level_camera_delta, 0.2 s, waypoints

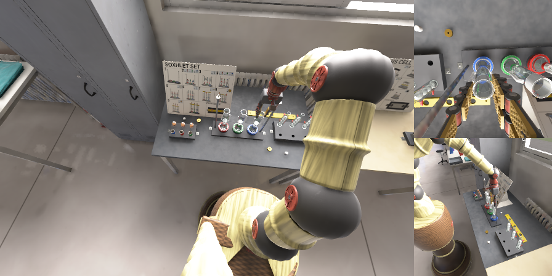R 315 777 509, 0 100 0, -99 0 10, 34. Base. Camera 1736, 0 91 41, 100 0 0

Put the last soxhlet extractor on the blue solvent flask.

R500505500500500500496 B500500500
